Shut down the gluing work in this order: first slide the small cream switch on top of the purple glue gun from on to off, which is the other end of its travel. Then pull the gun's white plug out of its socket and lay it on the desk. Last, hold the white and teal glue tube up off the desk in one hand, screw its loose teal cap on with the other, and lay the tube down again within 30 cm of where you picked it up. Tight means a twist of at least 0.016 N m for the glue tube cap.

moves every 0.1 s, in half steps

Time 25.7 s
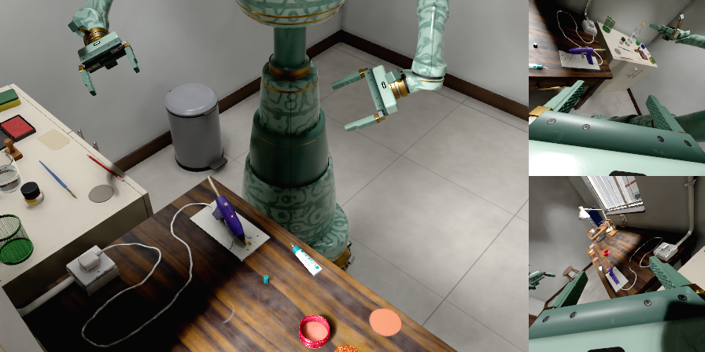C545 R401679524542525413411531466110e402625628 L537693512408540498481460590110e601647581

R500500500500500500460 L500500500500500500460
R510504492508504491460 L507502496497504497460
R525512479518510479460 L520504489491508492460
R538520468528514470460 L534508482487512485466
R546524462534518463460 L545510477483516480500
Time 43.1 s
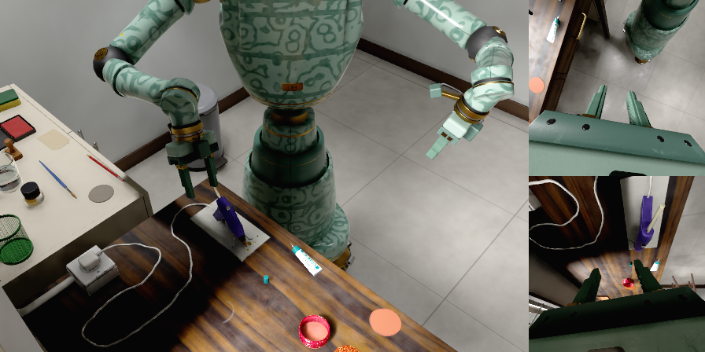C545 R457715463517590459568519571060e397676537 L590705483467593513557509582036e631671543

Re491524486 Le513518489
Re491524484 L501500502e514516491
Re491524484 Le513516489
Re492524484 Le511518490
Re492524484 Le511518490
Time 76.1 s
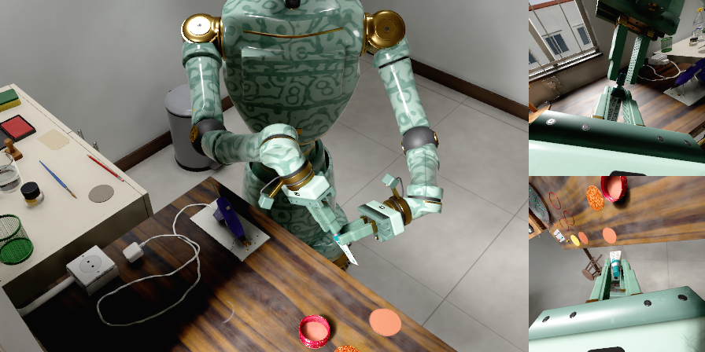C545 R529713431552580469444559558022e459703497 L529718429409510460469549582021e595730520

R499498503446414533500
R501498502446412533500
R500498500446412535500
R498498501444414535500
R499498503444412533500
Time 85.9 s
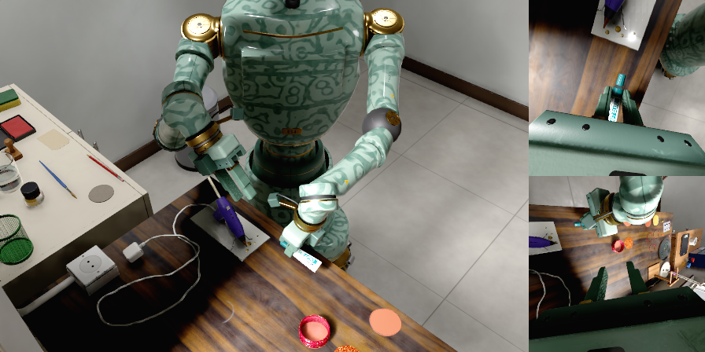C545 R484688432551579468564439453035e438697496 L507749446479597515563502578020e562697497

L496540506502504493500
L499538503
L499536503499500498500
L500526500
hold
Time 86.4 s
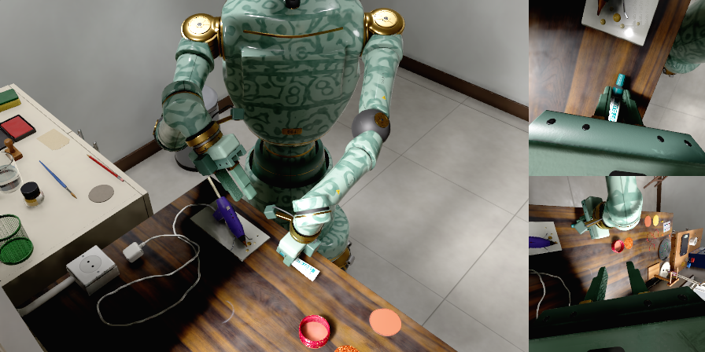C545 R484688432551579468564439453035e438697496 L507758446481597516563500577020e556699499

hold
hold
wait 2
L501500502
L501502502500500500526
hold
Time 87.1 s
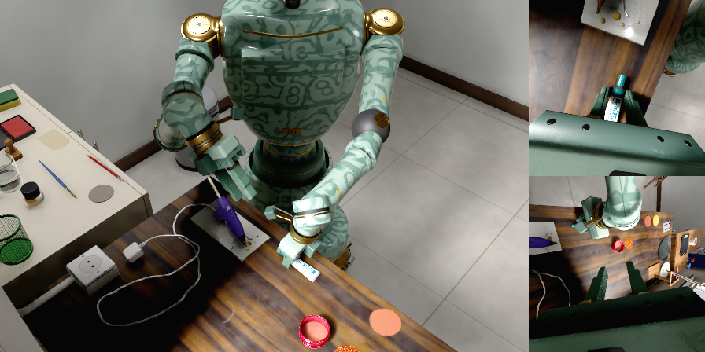C545 R484688432551579468564439453035e438697496 L507758446481597515563500577029e556699499

hold
hold
L500494500
L502474499
L503450503
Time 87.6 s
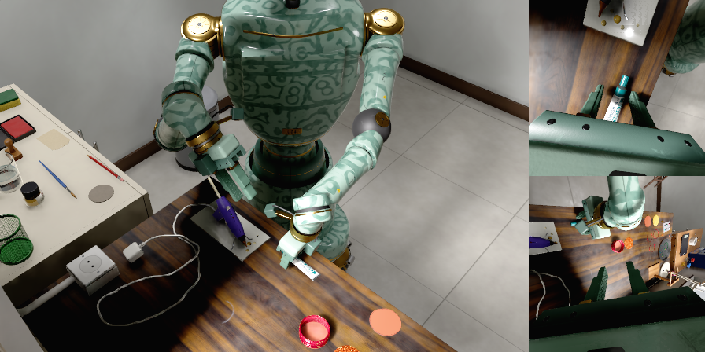C545 R484688432552579468564439453035e438697496 L507755446482597515563500577046e557699498

L509432514
L516426528
L524432547
L528442558501500502500
L526458553
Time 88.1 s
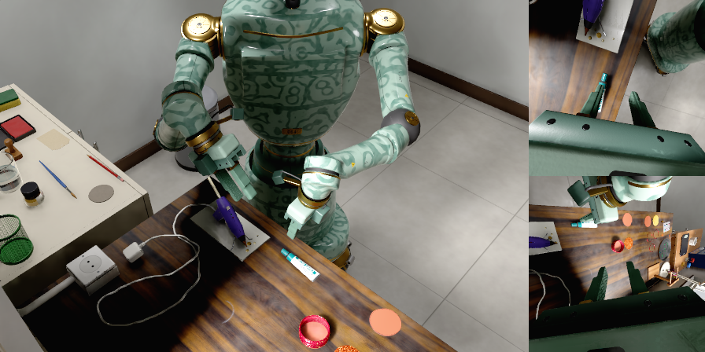C545 R484688432552579468564439453035e438697496 L512738456481597514563501578046e573698497

L517470539
L507484521
hold
hold
L501500502
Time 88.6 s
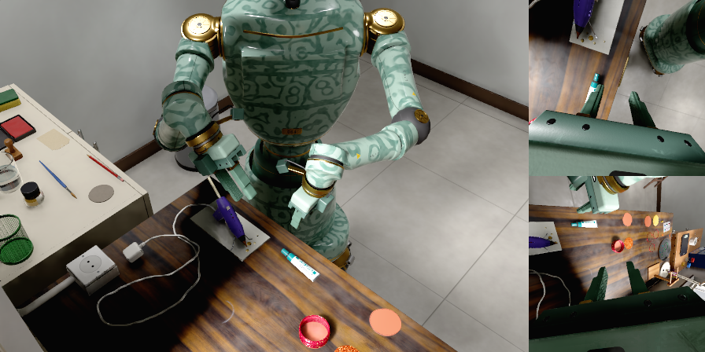C545 R484688432552579468564439453035e438697496 L513736460481597515563500578046e579697497

hold
hold
hold
hold
hold
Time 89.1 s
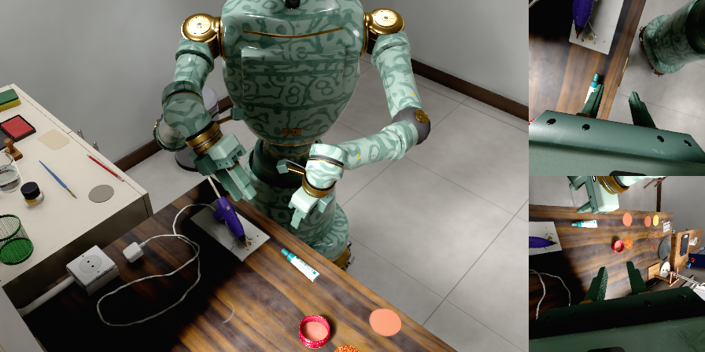C545 R484688432551579468564439453035e438697496 L513736460481597515563500578046e579697497

hold
hold
hold
hold
hold
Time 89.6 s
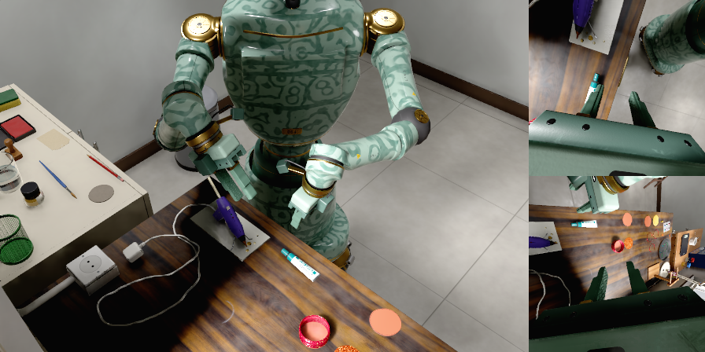C545 R484688432551579468564439453035e438697496 L513736460481597515563500578046e579697497

hold
hold
hold
hold
hold
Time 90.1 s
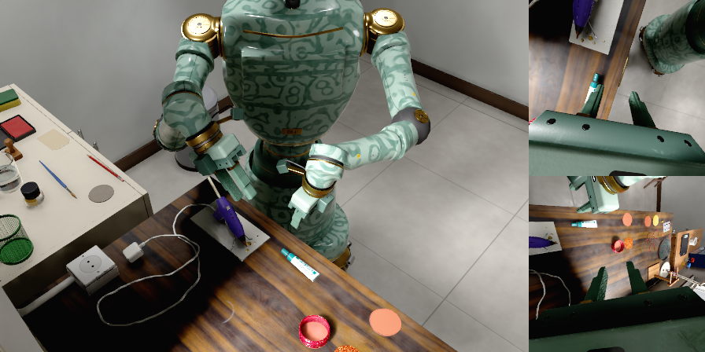C545 R484688432551579468564439453035e438697496 L513736460481597515563500578046e579697497

done
